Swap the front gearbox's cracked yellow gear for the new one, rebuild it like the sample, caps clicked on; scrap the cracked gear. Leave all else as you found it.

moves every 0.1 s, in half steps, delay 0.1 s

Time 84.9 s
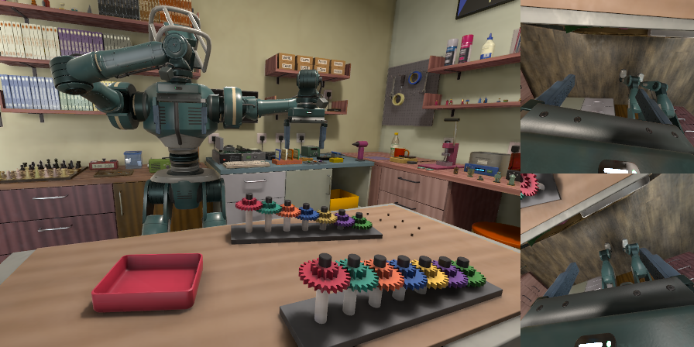C512 R444511427500600500401500483110e372474431 L536524462499600500402499482110e550483535

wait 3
L498502499499500502500
L496502498498498504500e500504500
L496504500500498504500e500502500
L494502499500498504500
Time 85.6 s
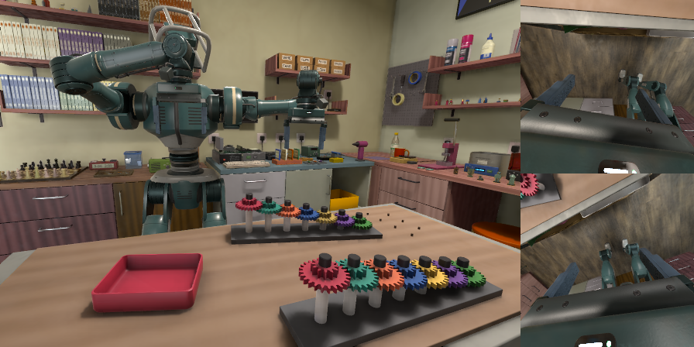C512 R444511427500600500401500483110e372474431 L536525462498600499402498482110e550484535

L493504496499498506500
L491506495498498508500
L488506493497498510500e503518495
L486504492497498510500
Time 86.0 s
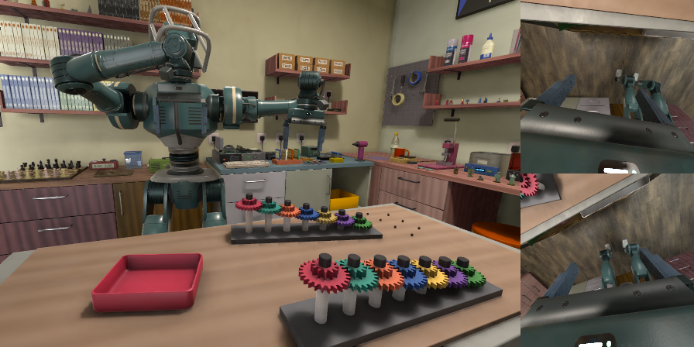C512 R444511427500600500401500483110e372474431 L534526462493600499402493481110e551485535

L482504491499498511500e504524493
Re497496501 L481504490499498511500e501520489
Re499498502 L477506488499500511500e500518487
L475502484498502512500e503520486
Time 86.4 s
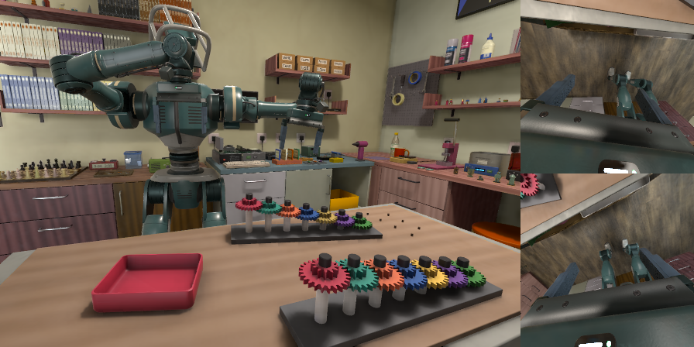C512 R444511427500600500401500483110e372473431 L530526460486599497403485479110e551490533

L471500482498502512500e502516479
L467500480499502511500e502514479
L467496478499504511500e502508471
L465492477499506511500e501504469
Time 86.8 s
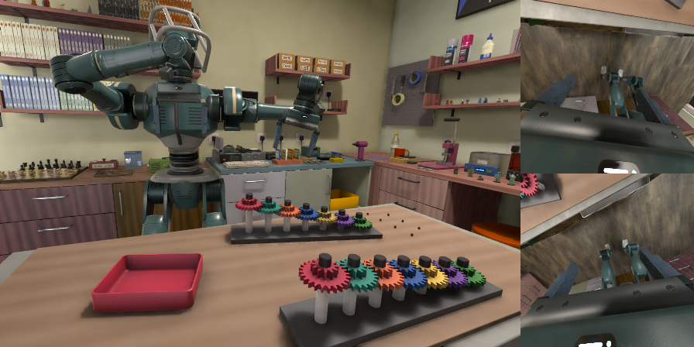C512 R444511427500600500401500483110e372473431 L523527455476597496405476481110e551494527

L465490477498506508500e499504468
L463490476499506506500e499500463
L462486477500506504500e499492463
L464482478501508503500e498492465
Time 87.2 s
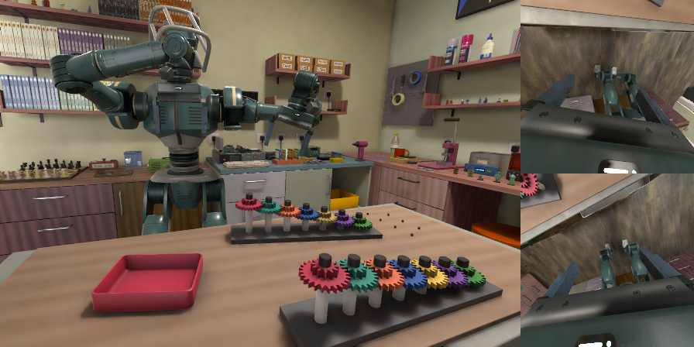C512 R444511427500600500401500483110e372473431 L515525450470595497406470486110e551494520

L466480479502508501500e498486462
L467478480500506500500e497480464
Re500502500 L469476481499506497500e495474468
Re500504500 L472476485500506496500e494468469
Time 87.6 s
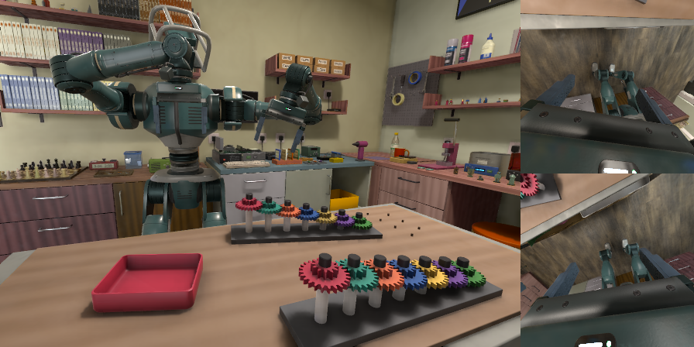C512 R444511427500600500401500483110e372473431 L509521446470595499405470490110e550491513

L477474488501506494500e491462470
L482472488502504492500e493462476
L485472490502502492500e490456476
L489474492501500489500e491456484
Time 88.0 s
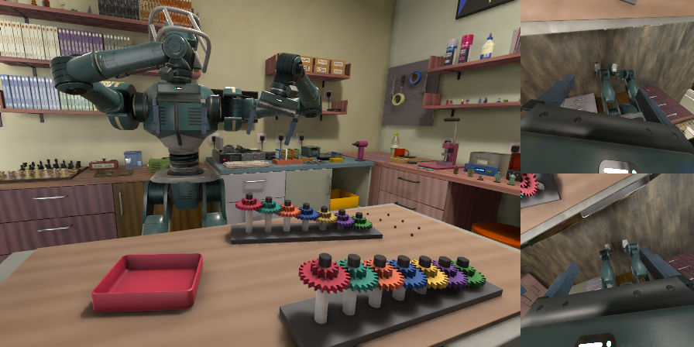C512 R444511427500600500401500483110e372474431 L504515443474597501403475494110e549484507

L492474493499500488500e491458488
L496472495499500488500e490458493
L499472497501498489500e489458494
L503474499501496489500e489458499
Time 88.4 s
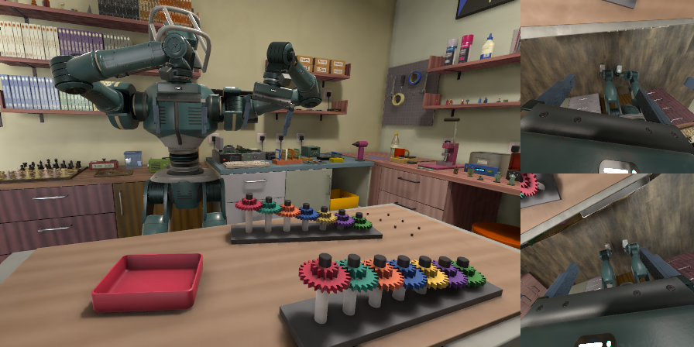C512 R444511427500600500401500483110e372473431 L502508441484599502402484493110e546472504

L504474500499494488500e489458503
L506476501499494490500e488460505
L509476500499494490500e490466506
L509478500499494490500e490470506
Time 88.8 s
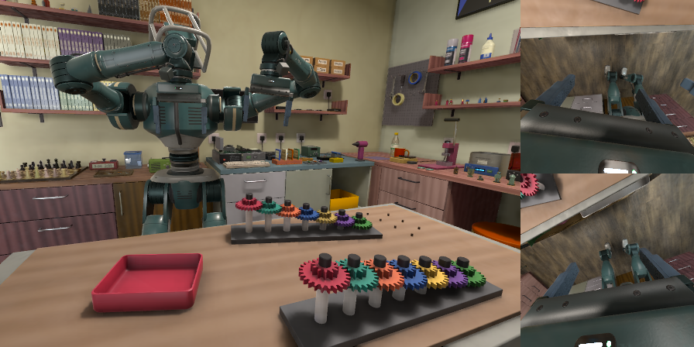C512 R444511427500600500401500483110e372473431 L503504441491600501401491490110e544465505

L508482502500494491500e490472506
L507484504499496493500e492476507
L507486504498496495500e493480508
L506488501500496496500e494482506
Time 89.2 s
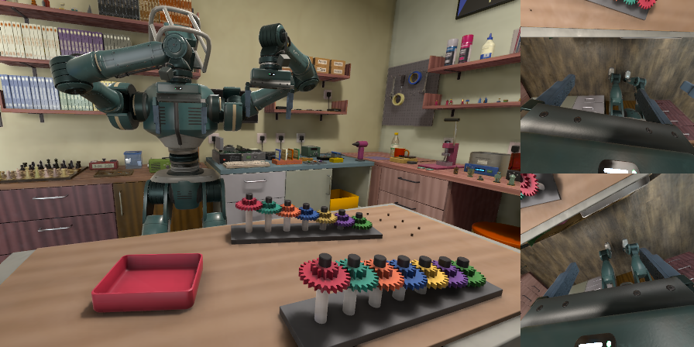C512 R444511427500600500401500483110e372473431 L505499442498600500401498485110e542458507

L506490501499496497500e495488504
Le497492505
L502498501
L500498500501500498500
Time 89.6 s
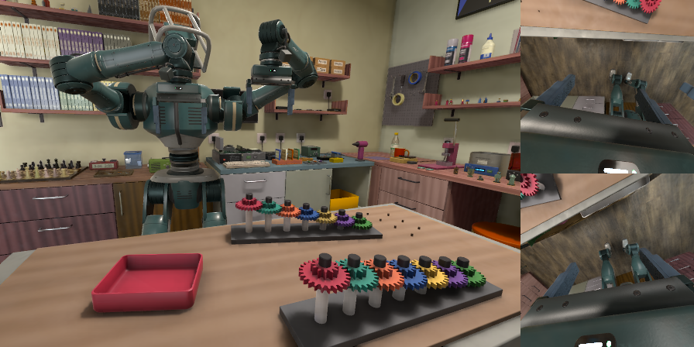C512 R444511427500600500401500483110e372473431 L506497442500600500401499483110e541456507

hold
L500500500500500500500
hold
B502501502
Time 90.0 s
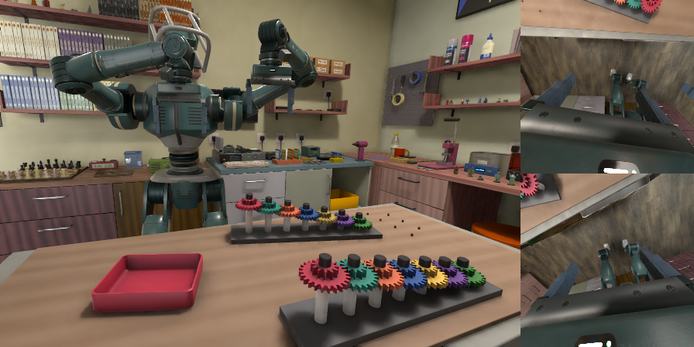C512 R444511427500600500401500483110e372473431 L506497442500600500401500483110e541456507

B508505511
B518512524
B529520538
B538527550
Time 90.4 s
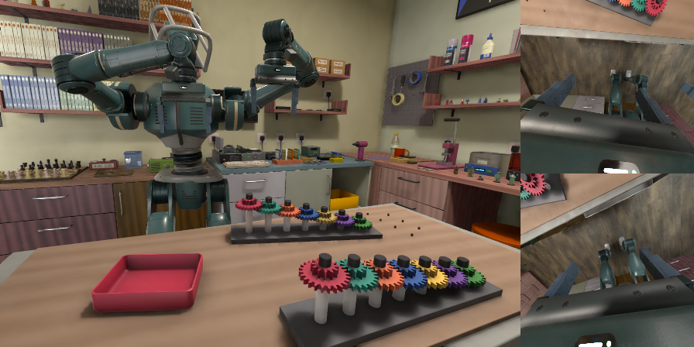C512 R450510425500600500402500480110e378473426 L511497443500600500402500480110e545456509

B544532559
B548535564
B550537568
B550536567
